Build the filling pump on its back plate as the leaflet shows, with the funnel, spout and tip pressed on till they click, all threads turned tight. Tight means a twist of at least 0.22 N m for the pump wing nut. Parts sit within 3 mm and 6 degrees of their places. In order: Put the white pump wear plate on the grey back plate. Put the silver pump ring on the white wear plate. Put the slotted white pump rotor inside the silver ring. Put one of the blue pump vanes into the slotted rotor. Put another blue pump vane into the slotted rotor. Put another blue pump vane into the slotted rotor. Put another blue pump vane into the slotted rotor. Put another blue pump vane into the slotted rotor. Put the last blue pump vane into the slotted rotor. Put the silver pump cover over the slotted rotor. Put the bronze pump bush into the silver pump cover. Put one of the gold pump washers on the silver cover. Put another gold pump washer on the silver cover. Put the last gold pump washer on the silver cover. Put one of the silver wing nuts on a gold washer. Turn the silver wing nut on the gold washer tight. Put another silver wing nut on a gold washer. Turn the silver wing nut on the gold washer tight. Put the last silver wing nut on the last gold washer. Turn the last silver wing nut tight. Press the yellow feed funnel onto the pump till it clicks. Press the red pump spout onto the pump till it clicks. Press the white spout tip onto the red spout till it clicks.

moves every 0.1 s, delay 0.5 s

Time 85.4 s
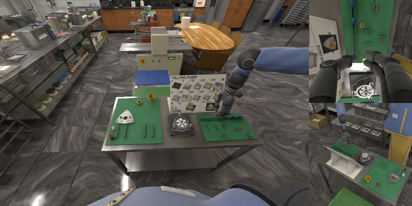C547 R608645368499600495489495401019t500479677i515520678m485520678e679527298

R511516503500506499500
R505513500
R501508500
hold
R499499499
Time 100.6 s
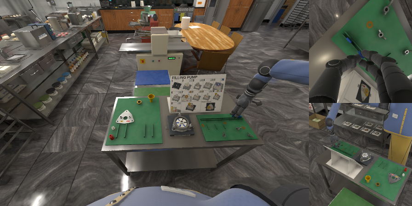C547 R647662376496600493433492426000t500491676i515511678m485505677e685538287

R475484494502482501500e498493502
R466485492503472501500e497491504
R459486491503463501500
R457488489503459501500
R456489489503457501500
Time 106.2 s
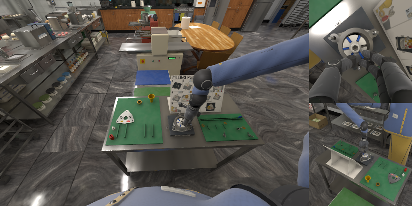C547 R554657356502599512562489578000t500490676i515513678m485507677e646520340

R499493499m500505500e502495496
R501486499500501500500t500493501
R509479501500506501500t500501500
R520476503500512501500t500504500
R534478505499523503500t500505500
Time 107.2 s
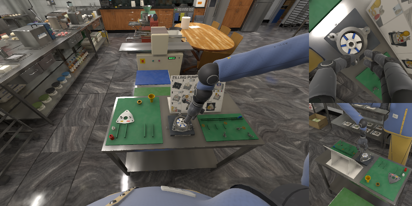C547 R559649357502599512569490572022t500476677i515520678m485520678e652515333

R549497509497548502500e524516464
R549499509497547502500e520515467
R549500509497547501500e517514471
R550501509497548501500e513515476
R549502509497547500500e511513479
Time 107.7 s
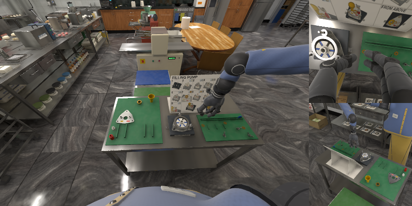C547 R585643363500600507600500503019t500479677i515520678m485520678e673520307

R550504509497547500500
R549506509496547499500
R550508509496548498500
R549511510496545498500e503507495
R548512509497542498500e501505498
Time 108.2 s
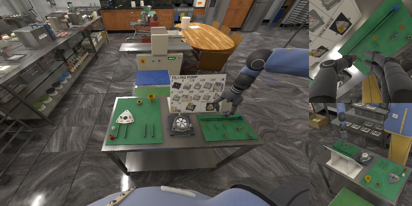C547 R613643368498600501563502423019t500479677i515520678m485520678e683528289

R543514508497536497500
R535517506498528497500
R524517505499518498500
R517516503499510499500
R508513501500504499500
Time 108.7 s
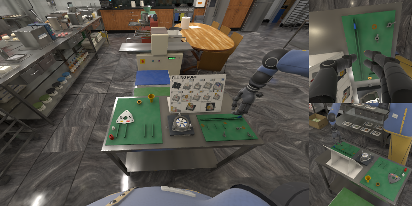C547 R641648373496600495479494402019t500479677i515520678m485520678e687534282

R502509499
R500503499501500499500
R499499499
hold
hold
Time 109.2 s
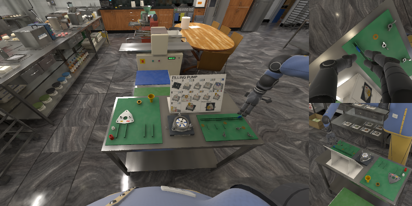C547 R659657377495600492437491423019t500479677i515520678m485520678e686537283

hold
R499504500
R499509500500501499500
R499512499
R498511499
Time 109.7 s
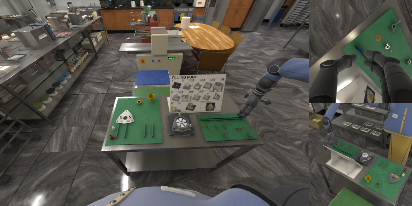C547 R660660377496600493436492424019t500479677i515520678m485520678e687538283

R498508499500500500500
R499505499
hold
hold
Rt500505500i500495500m500496500
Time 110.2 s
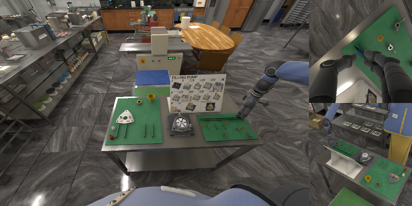C547 R660665377497600492435492424019t500479677i515520678m485520678e686539285

Rm500495500
Rt500506500i500494500m500495500
Rt500506500i500494500m500495500
Rt500506500i500494500m500495500
Rt500506500i500494500m500495500
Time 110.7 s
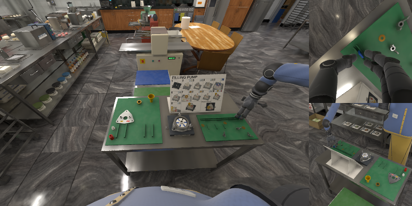C547 R660668377497600492435492424019t500479677i515520678m485520678e686540286

Ri500495500m500495500
R499495499t500500499i500499499m500495500
R499491499t500503498i500496498m500499499
R499488499t500507497i500494497m500498498
R499487499
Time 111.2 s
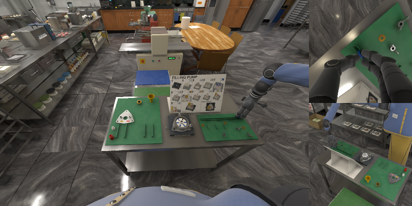C547 R660667377497600492435492424001t500488677i515511679m485513678e686540286

R499489499
R499491498i500493497
hold
hold
hold
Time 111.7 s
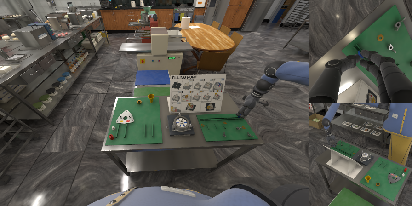C547 R660664377497600492435492424000t500491676i515510679m485508677e686539285

R495493499500501500500
R491488498500503500500
R482485497500506500500
R473485496500510499500
R464485495501516499500
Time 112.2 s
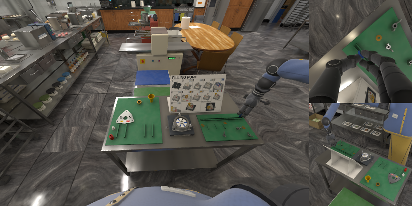C547 R660662377497600492435492424000t500491676i515510679m485507676e686539284

R457486494501522499500e498496504
R453488492501526499500e498495505
R449489493501528500500e497497508
R448490493501530501500e495496511
R448491493501531501500e494497513
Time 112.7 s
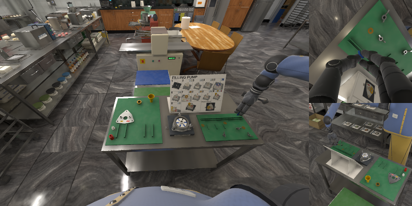C547 R651656376497600493426493433000t500491676i515510678m485507676e686538284

R449493492500531501500e494497514
R449493493500531501500
R448494493501531501500
R447495493501531502500
R448495493501531502500e488496523
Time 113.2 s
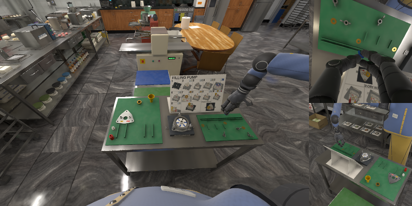C547 R624650373496600498402495479000t500491676i515510678m485507676e685535287

R449496493501531502500e485495526
R448497493501531503500e485496526
R448498493500530503500e484498528
R449499493500529503500e480499531
R452501493500527503500e480499529
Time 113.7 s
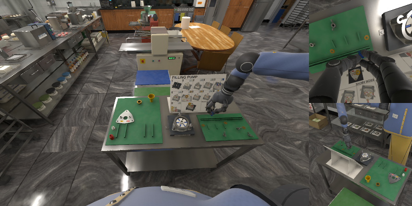C547 R596647370494600502407494536000t500491676i515510678m485507676e680533298

R456502493501524503500e480500527
R462503494501519503500e482502523
R471504495500513502500
R478505496500509502500
R485506497500505501500
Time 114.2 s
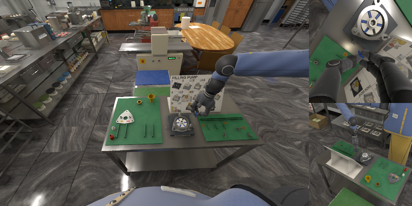C547 R569647366493600506441491580000t500491676i515510678m485507676e669530316

R492505498500502501500
R496503499
hold
hold
hold
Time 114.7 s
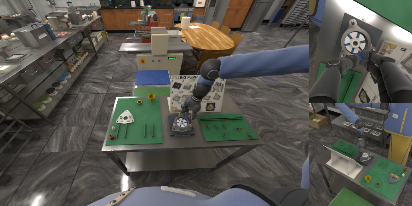C547 R553650364492599509466489594000t500491676i515510678m485507676e658530330

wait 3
R499501498
R499504498500499500500
R499504499
R499503499500499500500
R499502499
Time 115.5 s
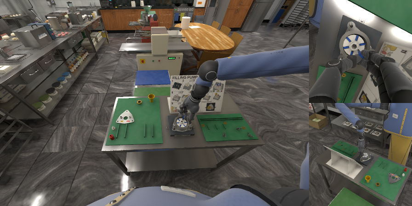C547 R551652364491599509467489594000t500491676i515510678m485507676e657531332

R499502499
R499501499
hold
hold
hold
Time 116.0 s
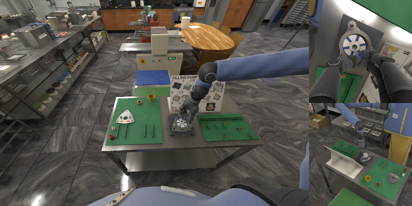C547 R551654364491599508466489593000t500491676i515510678m485507676e657532332

hold
R499502499
R499504499
R499504499
R499502499t500503499i500494498
Rt500501500i500498499
R498499499t500499500i500501500m500501500
Rt500498500i500502500m500503500
